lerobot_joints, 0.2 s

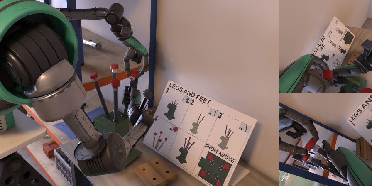R joints 17 14 -34 66 136 -41 -16, 486 45 317, -12 97 19, 98 15 -14, 0, tips 64 98 77, 23 44 57, 5 45 53, -13 44 53, -28 41 61. L joints 73 22 -78 85 61 -73 29, 512 -13 391, -17 13 -98, -82 53 21, 22, tips 22 -30 123, 23 -68 125, 5 -64 124, -10 -40 60, -21 -39 55. Torso joints 438. Base. Camera -284 -741 897, 66 58 -48, 66 -75 1
{"right_j1.pos": 17.1, "right_j2.pos": 13.7, "right_j3.pos": -33.6, "right_j4.pos": 66.3, "right_j5.pos": 136.4, "right_j6.pos": -40.5, "right_j7.pos": -15.8, "right_grip.pos": 0, "right_thumb_x.pos": 63.9, "right_thumb_y.pos": 97.7, "right_thumb_z.pos": 76.9, "right_index_x.pos": 22.8, "right_index_y.pos": 43.9, "right_index_z.pos": 56.7, "right_middle_x.pos": 4.8, "right_middle_y.pos": 44.8, "right_middle_z.pos": 53.3, "right_ring_x.pos": -12.7, "right_ring_y.pos": 43.9, "right_ring_z.pos": 53.4, "right_little_x.pos": -28.4, "right_little_y.pos": 41.1, "right_little_z.pos": 61.0, "left_j1.pos": 73.3, "left_j2.pos": 21.7, "left_j3.pos": -77.7, "left_j4.pos": 85.0, "left_j5.pos": 61.0, "left_j6.pos": -73.0, "left_j7.pos": 29.2, "left_grip.pos": 23, "left_thumb_x.pos": 21.9, "left_thumb_y.pos": -29.5, "left_thumb_z.pos": 123.3, "left_index_x.pos": 23.2, "left_index_y.pos": -68.4, "left_index_z.pos": 125.3, "left_middle_x.pos": 4.9, "left_middle_y.pos": -63.9, "left_middle_z.pos": 124.0, "left_ring_x.pos": -9.5, "left_ring_y.pos": -40.1, "left_ring_z.pos": 60.4, "left_little_x.pos": -20.8, "left_little_y.pos": -39.4, "left_little_z.pos": 54.6, "t1.pos": 437.9, "forward.pos": 0.0, "left.pos": 0.0, "turn_left.pos": 0.0}

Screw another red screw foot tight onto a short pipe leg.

{"right_j1.pos": 17.6, "right_j2.pos": 14.4, "right_j3.pos": -34.5, "right_j4.pos": 66.9, "right_j5.pos": 135.4, "right_j6.pos": -39.9, "right_j7.pos": -15.1, "right_grip.pos": 0, "right_thumb_x.pos": 64.1, "right_thumb_y.pos": 95.5, "right_thumb_z.pos": 79.9, "right_index_x.pos": 23.1, "right_index_y.pos": 46.6, "right_index_z.pos": 56.4, "right_middle_x.pos": 4.8, "right_middle_y.pos": 47.1, "right_middle_z.pos": 51.7, "right_ring_x.pos": -13.0, "right_ring_y.pos": 45.7, "right_ring_z.pos": 52.2, "right_little_x.pos": -28.5, "right_little_y.pos": 41.6, "right_little_z.pos": 60.0, "left_j1.pos": 71.2, "left_j2.pos": 20.8, "left_j3.pos": -72.7, "left_j4.pos": 75.8, "left_j5.pos": 80.0, "left_j6.pos": -70.5, "left_j7.pos": -10.3, "left_grip.pos": 7, "left_thumb_x.pos": 11.9, "left_thumb_y.pos": -41.5, "left_thumb_z.pos": 119.3, "left_index_x.pos": 23.2, "left_index_y.pos": -57.4, "left_index_z.pos": 122.3, "left_middle_x.pos": 5.9, "left_middle_y.pos": -58.9, "left_middle_z.pos": 122.0, "left_ring_x.pos": -9.6, "left_ring_y.pos": -40.2, "left_ring_z.pos": 58.2, "left_little_x.pos": -20.6, "left_little_y.pos": -39.4, "left_little_z.pos": 53.2, "t1.pos": 437.8, "forward.pos": -0.1, "left.pos": 0.0, "turn_left.pos": 0.0}
